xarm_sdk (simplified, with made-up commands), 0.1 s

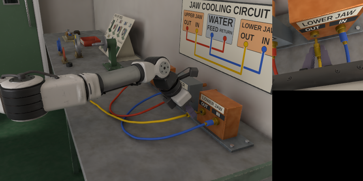R 978 -41 929, 59 15 -79, 24 -97 0, 16. Base. Camera 693 -759 1334, 12 91 -39, 99 -14 -1
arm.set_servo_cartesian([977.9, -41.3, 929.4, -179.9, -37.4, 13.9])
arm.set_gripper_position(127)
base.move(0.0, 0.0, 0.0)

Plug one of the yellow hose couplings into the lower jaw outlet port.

arm.set_servo_cartesian([985.7, -39.1, 928.7, -179.4, -37.6, 14.0])
arm.set_gripper_position(2)
base.move(-0.1, 0.0, 0.0)
